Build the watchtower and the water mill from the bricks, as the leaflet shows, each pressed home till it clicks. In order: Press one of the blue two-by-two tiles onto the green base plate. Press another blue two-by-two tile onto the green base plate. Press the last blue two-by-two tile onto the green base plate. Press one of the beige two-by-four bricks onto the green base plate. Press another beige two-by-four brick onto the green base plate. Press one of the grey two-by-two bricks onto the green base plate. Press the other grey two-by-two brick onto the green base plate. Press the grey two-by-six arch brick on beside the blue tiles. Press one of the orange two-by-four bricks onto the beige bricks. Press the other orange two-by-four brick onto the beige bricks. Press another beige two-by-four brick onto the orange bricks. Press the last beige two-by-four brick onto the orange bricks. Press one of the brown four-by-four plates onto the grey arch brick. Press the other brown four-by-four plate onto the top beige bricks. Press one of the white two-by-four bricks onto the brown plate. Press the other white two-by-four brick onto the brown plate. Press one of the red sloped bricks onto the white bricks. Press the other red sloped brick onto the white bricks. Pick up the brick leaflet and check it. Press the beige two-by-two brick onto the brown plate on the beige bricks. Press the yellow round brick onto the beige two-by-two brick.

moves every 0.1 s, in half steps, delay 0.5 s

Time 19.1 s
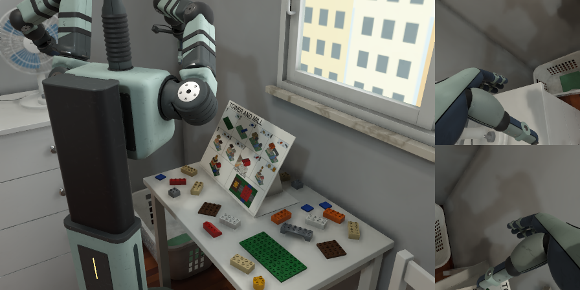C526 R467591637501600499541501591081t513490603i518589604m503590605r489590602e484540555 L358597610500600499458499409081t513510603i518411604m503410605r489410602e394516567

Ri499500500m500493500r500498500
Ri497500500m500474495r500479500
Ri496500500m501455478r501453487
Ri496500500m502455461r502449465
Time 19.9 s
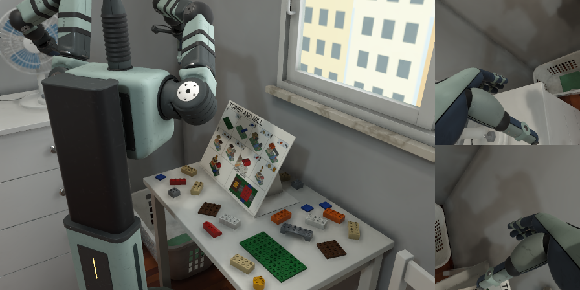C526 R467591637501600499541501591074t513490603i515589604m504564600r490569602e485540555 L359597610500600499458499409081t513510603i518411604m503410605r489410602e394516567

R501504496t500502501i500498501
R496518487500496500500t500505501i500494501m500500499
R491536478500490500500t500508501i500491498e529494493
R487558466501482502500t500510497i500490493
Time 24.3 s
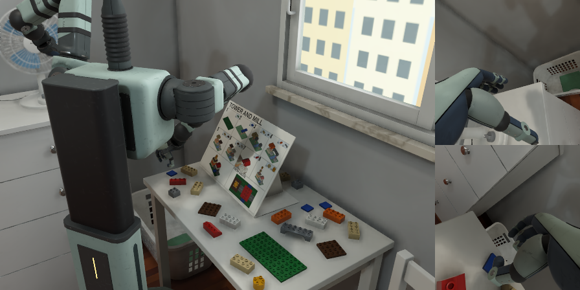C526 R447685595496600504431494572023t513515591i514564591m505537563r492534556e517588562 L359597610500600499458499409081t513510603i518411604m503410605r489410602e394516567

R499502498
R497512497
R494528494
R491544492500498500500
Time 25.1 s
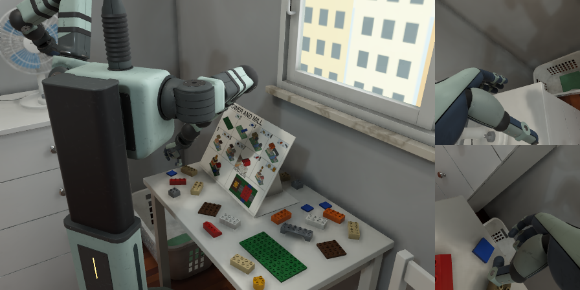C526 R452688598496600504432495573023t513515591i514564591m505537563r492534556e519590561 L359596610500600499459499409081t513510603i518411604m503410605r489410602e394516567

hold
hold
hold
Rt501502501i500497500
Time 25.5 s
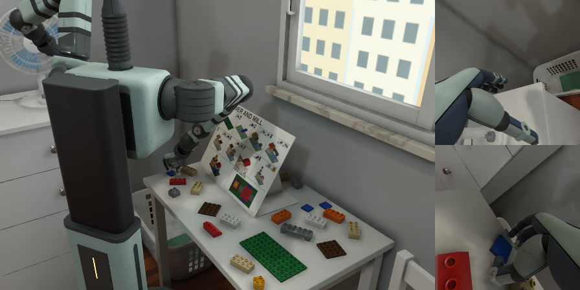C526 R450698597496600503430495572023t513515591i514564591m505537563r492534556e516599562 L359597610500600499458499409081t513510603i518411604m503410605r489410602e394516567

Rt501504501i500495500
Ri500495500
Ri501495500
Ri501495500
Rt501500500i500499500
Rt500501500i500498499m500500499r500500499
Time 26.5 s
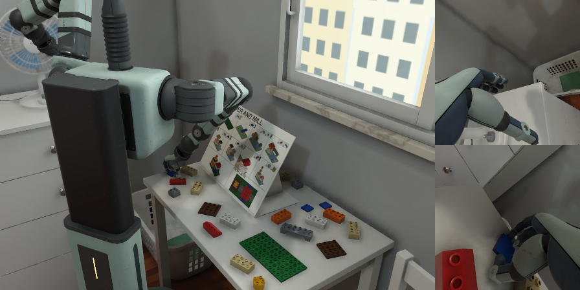C526 R450699597496600503430495572018t513517590i514558592m505537562r492534555e515599562 L359596610500600499458499409081t513510603i518411604m503410605r489410602e394516567

Rt501507499r500500498
Rm500500497r500500498
Rr500500498
hold
R501492497m500500498r500501498
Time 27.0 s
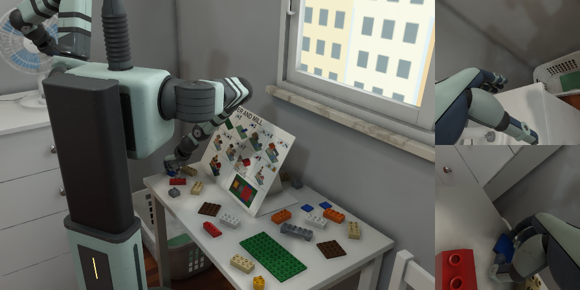C526 R450699597496600503430495572016t513518590i514558591m505537559r492534552e515599562 L359596610500600499458499409081t513510603i518411604m503410605r489410602e394516567

R503470495
R513450481500502500500e531464490
R531444459m500501498r500501498
R547454437499504503500
R560474423
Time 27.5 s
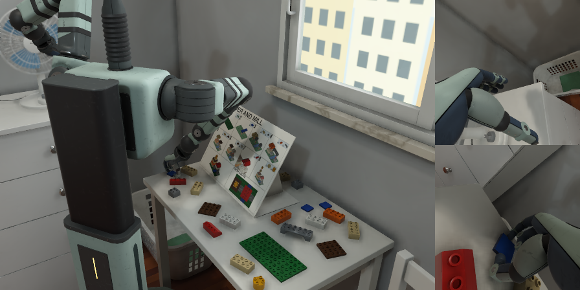C526 R450698597496600503430495572016t514519591i514558592m505537556r492534550e516598562 L359596610500600499458499409081t513510603i518411604m503410605r489410602e394516567

R566492417499504503500
R568500416497504503500
R568504414496504501500e568504431
R568504414496504501500e567506420
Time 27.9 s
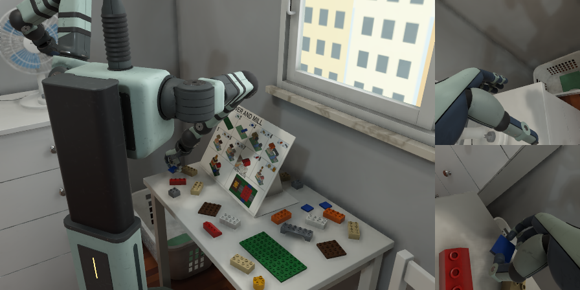C526 R455689591496600503431495572016t514518591i514558592m505537554r492535548e525590557 L358597610500600499458499409081t513510603i518411604m503410605r489410602e394516567

R567502412496506501500
R566502415497506503500
R568504416496506501500
R567504418496504501500
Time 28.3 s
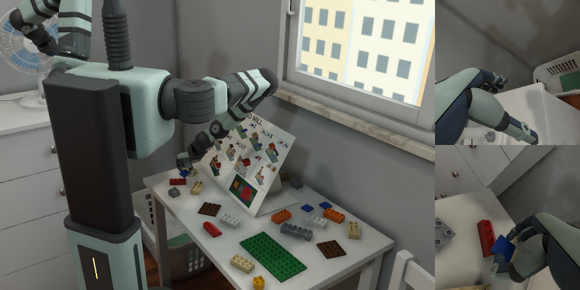C526 R469687573495600501434495575017t514518591i514558592m505538553r492536547e540589544 L359596610500600499458499409081t513510603i518411604m503410605r489410602e394516567

R568502416496504501500
R566502415496506501500t499507497r500501500
R566502415496506501500
R566504415496506501500
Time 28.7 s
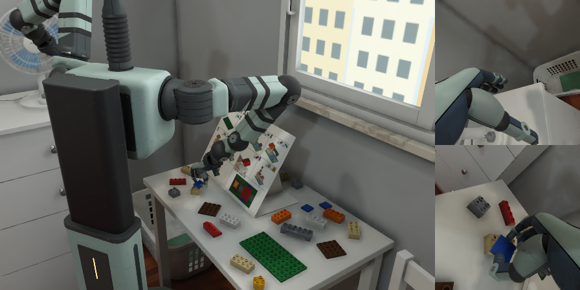C526 R483688554493600499437497578017t514518591i514558592m505538553r492536547e552589524 L359596610500600499458499409081t513510603i518411604m503410605r489410602e394516567

R564504417496504501500
R564504415496504501500
R566504415496506501500
R567504412496506501500
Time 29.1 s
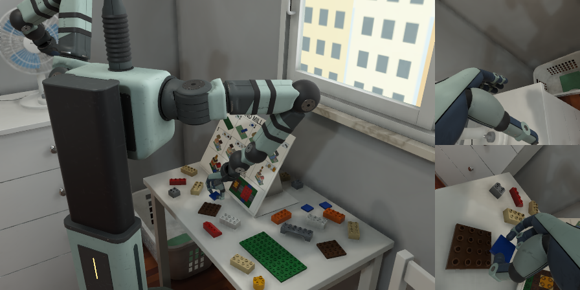C526 R498688536492600496440498580016t514519591i514558592m505538553r492536547e557584499 L359596610500600499458499409081t513510603i518411604m503410605r489410602e394516567

R565504413496504499500
R567504412496504499500
R566504415496504501500
R560504418496504501500
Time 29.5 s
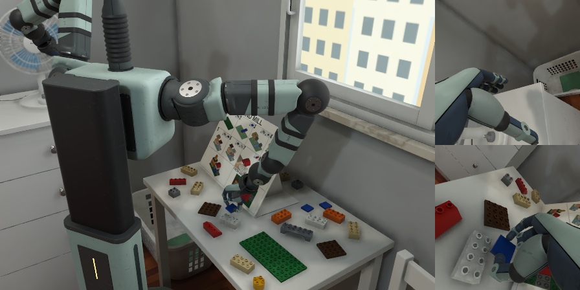C526 R512689517490599495443499582016t513519591i514558592m505538553r492537547e556577488 L359596610500600499459500409081t513510603i518411604m503410605r489410602e394517567

R551508430
R540512446
R525512465
hold
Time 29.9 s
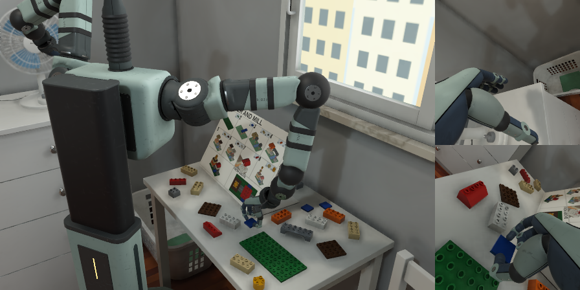C526 R526689498489599493446501584016t513519591i514558592m505538553r492537547e556576486 L359596610500600499458499409081t513510603i518411604m503410605r489410602e394517567

hold
R498498501
hold
R498502501
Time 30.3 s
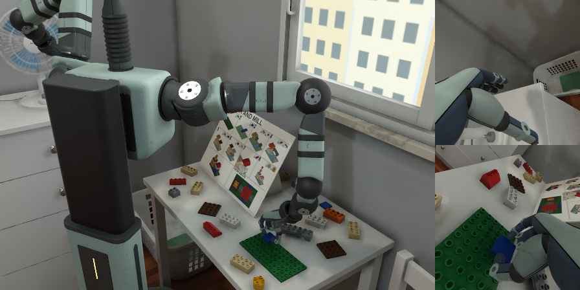C526 R537691485489599491447501585016t513519591i514558592m505538553r492537547e555579481 L359596610500600499458499409081t513510603i518411604m503410605r489410602e394517567

R499506504501500497500
R502506508501498497500
R502506508501496497500
R500508506
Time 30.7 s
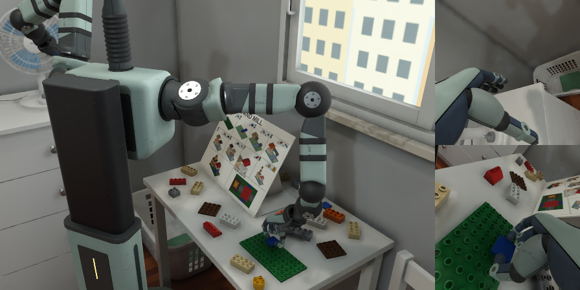C526 R537692484489599491447502585016t513519591i514558592m505538553r492537547e555579481 L359596610500600499458499409081t513510603i518411604m503410605r489410602e394517567

R499508503502500499500
R499506498
hold
hold
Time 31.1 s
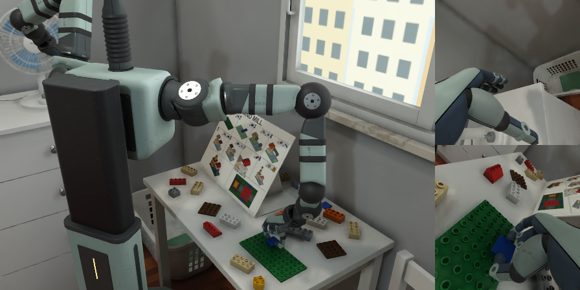C526 R538693485490599492446502584016t513519591i514558592m505538553r492537547e555580481 L359596610500600499458499409081t513510603i518411604m503410605r489410602e394517567

hold
R497500499507500489500t501512495i503486494m500500501r500499501
R497502499515500481500t502520491i504479489
R497508497512500486500t502523489i505477486
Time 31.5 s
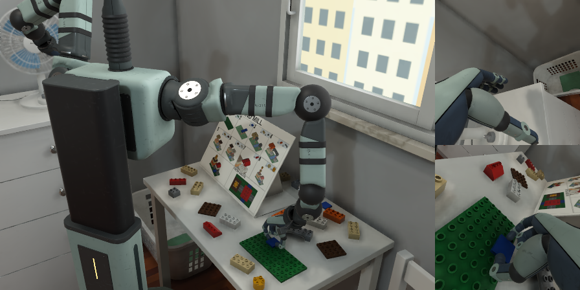C526 R538694486490599493446501584016t513519591i514558592m505538553r492537547e555581479 L359596610500600499458499409081t513510603i518411604m503410605r489410602e394517567

R497518497t502524488i504476486
R497524499m500500499r500501499
R497526499499500498500i505476486
R497528499
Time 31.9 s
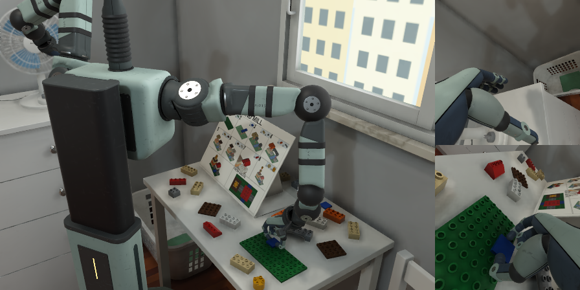C526 R539695486497600498446500584016t514519591i515558592m505538553r492536548e555581478 L359596610500600499458499409081t513510603i518411604m503410605r489410602e394517567

R497524499
R497514499
R497502499
R497500499
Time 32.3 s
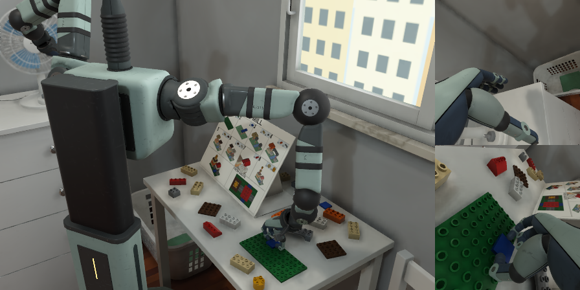C526 R538696486500600500446500584017t514519590i514558591m505538553r492536547e555583476 L358596609500600499458500409081t513510603i518411604m503410605r489410602e394516568

hold
hold
hold
R497498499
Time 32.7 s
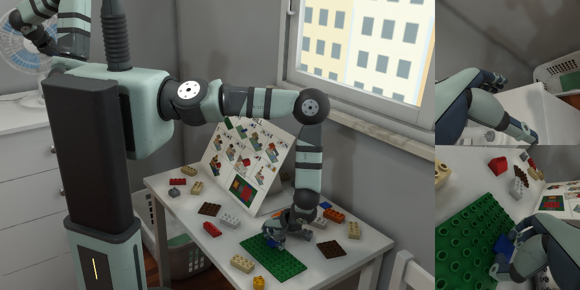C526 R538695486500600500445500584016t513519591i514558592m505538553r492537547e555582478 L359597610500600499459499409081t513510603i518411604m503410605r489410602e394517567

hold
hold
hold
Rt503522490i505478487
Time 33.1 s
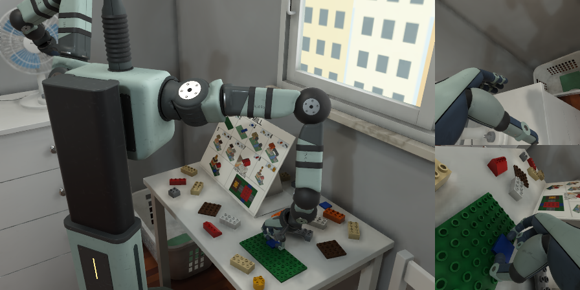C526 R538695486500600500446500584016t513519591i514558592m505538553r492537547e555582478 L359596610500600499459499409081t513510603i518411604m503410605r489410602e394517567

Rt501510497i502490496
Rt500499500i500500501
Ri500501500
Rt500499500
Rt500498500i500502500
Rt500497500i500503500
Rt500499500
Ri499503500
R498498501
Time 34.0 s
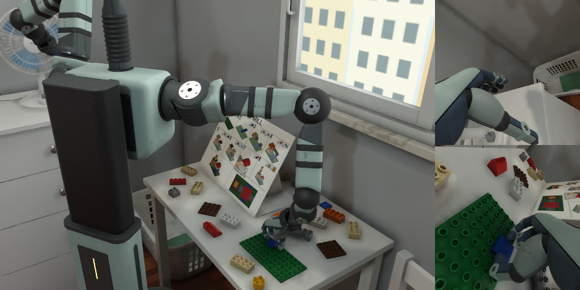C526 R538695486500600500446500584017t513518592i514559593m505538553r492537547e555582478 L359596610500600499458499409081t513510603i518411604m503410605r489410602e394517567

R498494501i499502500
R499490498
R499486498t500500499i500500499m500499504r500498504
R504480507t500501499i500499499m500500505r500497505
R512474519m500500505r500498505
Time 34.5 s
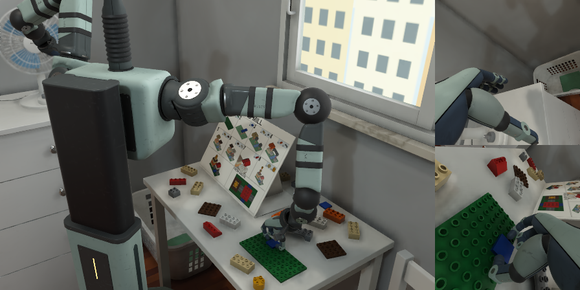C526 R538695486500600500446500584020t513517592i514561592m505538553r492537547e555582478 L359596610500600499458499409081t513510603i518411604m503410605r489410602e394517567

R530474543501498502500i500499500m500500505r500499505
R550480566503496501500m500500504
R563486581503494501500m500499504r500500503
R569488586503494501500
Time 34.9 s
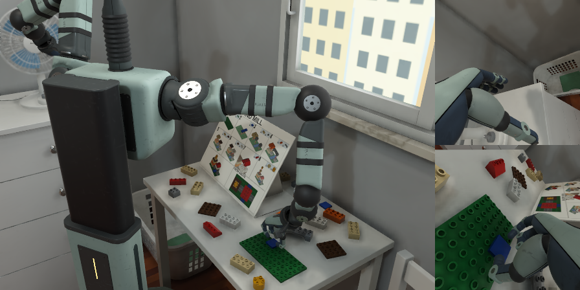C526 R539692487500600500446500584020t513517591i514562592m505537556r492535550e555580480 L359596610500600499458499409081t513510603i518411604m503410605r489410602e394517567

R570486591503492501500
R570488589503492501500
R567488588503494501500
R563488581503494501500
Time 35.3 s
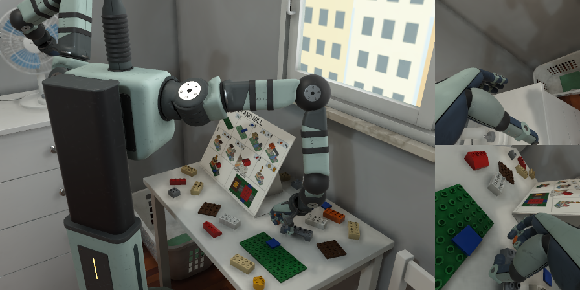C526 R549688499499600501444499583018t513518591i514561592m505537561r492534555e556575487 L359596610500600499458499409081t513510603i518411604m503410605r489410602e394517567

R549490564503496501500
R535492546
R518496524
R505496509
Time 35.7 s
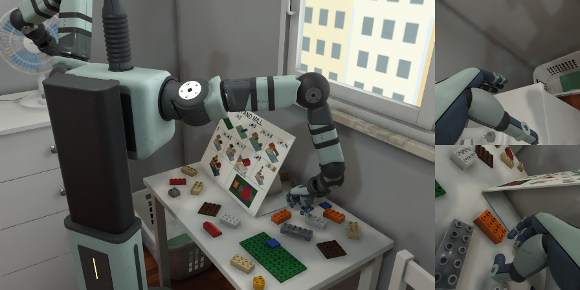C526 R565686519498600503439496579018t513518591i514561592m505536562r492534555e557577490 L359596610500600499458499409081t513510603i518411604m503410605r489410602e394517567

hold
hold
hold
hold
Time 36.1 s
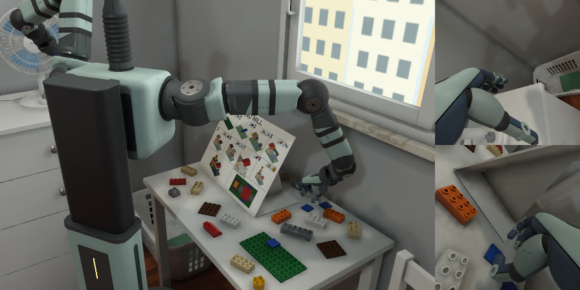C526 R573685530496600504438495578018t513518591i514561592m505536562r492534555e557581493 L359596610500600499458499409081t513510603i518411604m503410605r489410602e394516567

R496500499
R496500499500498500500
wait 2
R497510505t500497500i500503500
R499524511
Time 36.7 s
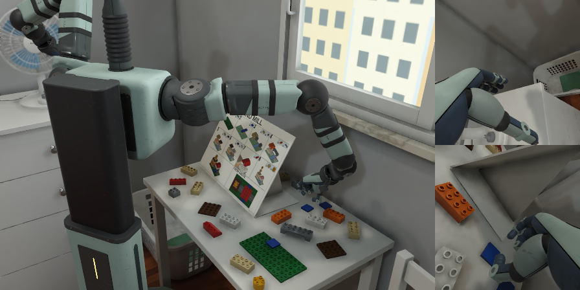C526 R573685530497600504438495578018t513518591i514561592m505536562r492534555e557581493 L359596610500600499458499409081t513510603i518411604m503410605r489410602e394516567

R502540514t500497500
R502550514
R500546506
R498534501
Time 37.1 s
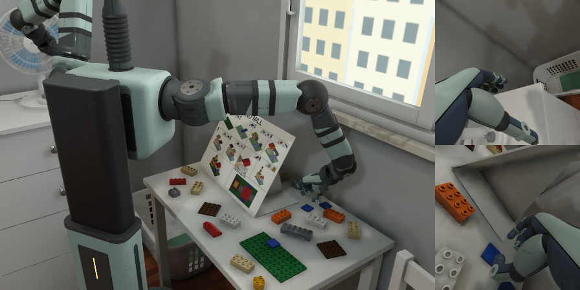C526 R573686531496600504437495578019t513518591i514561592m505536562r492534555e557583494 L359596610500600499458499409081t513510603i518411604m503410605r489410602e394516567

R497516499
R497504499501498497500
hold
R498498501500500500500
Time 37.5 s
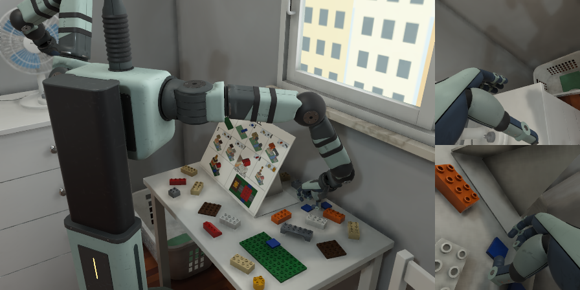C526 R574696533496600504437495578023t513515591i514564592m505536562r492534555e557593496 L359596610500600499458499409081t513510603i518411604m503410605r489410602e394517567

hold
hold
hold
R497500499
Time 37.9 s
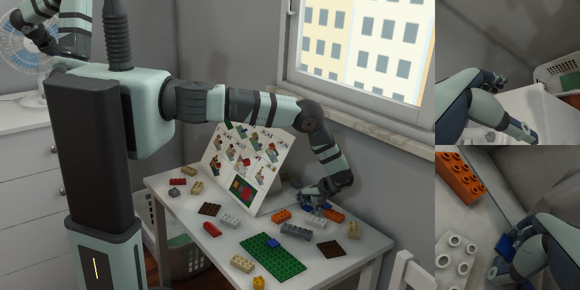C526 R574698533497600504437495577023t513515591i514564592m505536562r492534555e557596497 L359596610500600499458499409081t513510603i518411604m503410605r489410602e394516567

hold
R497500499
hold
Rt500499500
Rt500501500i500498499
Rt501504501i501495500
Rt501504501
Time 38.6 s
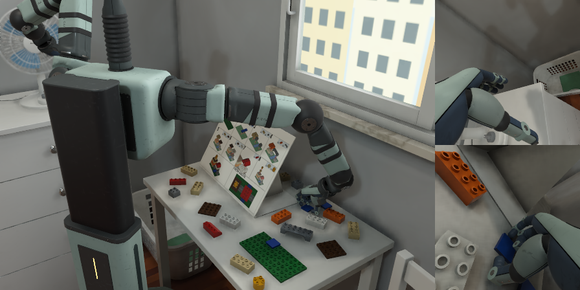C526 R574698533497600504437495577023t513515590i514564592m505536562r492534555e556596497 L359596610500600499458499409081t513510603i518411604m503410605r489410602e394516567

Ri501495500
Ri500495500
Rt500499500i499499500
Rt500501499i500498499m500500499r500500499
Rt500504499i501495498m500500497r500500497
Rt500507498i501493497
Rt500506499i501494498m500500497
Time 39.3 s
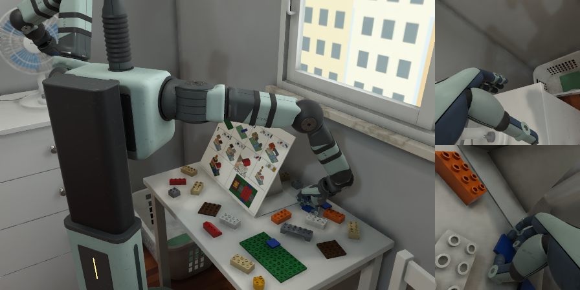C526 R574698533497600504437495578018t514517591i515559592m505536562r492534555e556596497 L359596610500600499458499409081t513510603i518411604m503410605r489410602e394517567

Rt500507498i501492497m500500497r500500498
Rr500500498
Rm500500497r500500498
R498496501r500500498
R497482499
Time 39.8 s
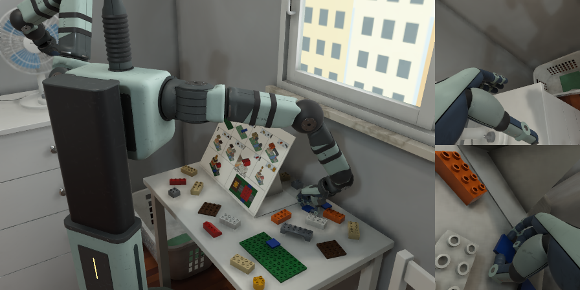C526 R574698533497600504437495578016t514518590i514558591m505536560r492534553e556596497 L359596610500600499458499409081t513510603i518411604m503410605r489410602e394517567

R494464494m500500498r500501498
R478454476498502501500
R459452456496502501500e501430470
R445468438497504503500m500501498r500501498
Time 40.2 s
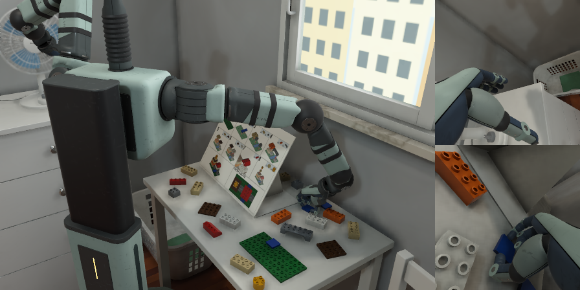C526 R574698533497600504437495578016t514518591i514558592m505536556r492534551e556596497 L359596610500600499458499409081t513510603i518411604m503410605r489410602e394517567

R436486423495504504500
R435498418493504504500
R433504418493506504500
R432506416493506504500
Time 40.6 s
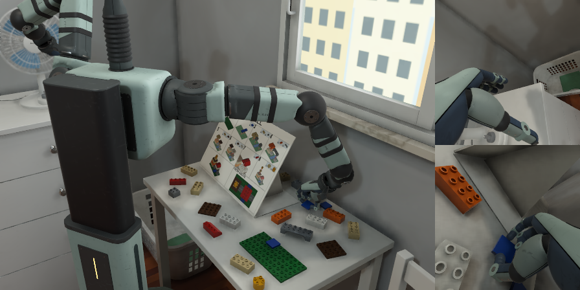C526 R571691530496600503438496578016t514519591i514558592m505536554r492535549e557584493 L359596610500600499458499409081t513510603i518411604m503410605r489410602e394517567

R433504418493504504500
R433504418493504504500
R432504416492506502500
R435504418492504502500
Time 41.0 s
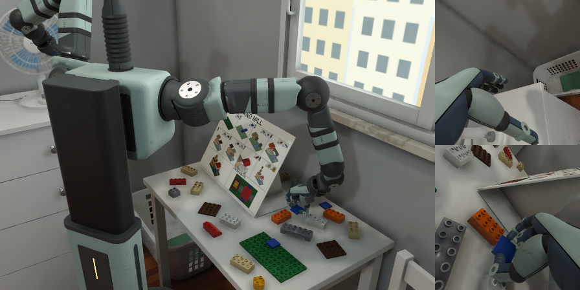C526 R557688514494600499440497580016t514519591i514558592m505537553r492536547e556576488 L359596610500600499459500409081t513510603i518411604m503410605r489410602e394517567

R438506423495504504500
R450510440497502503500
R464514459
R481510479
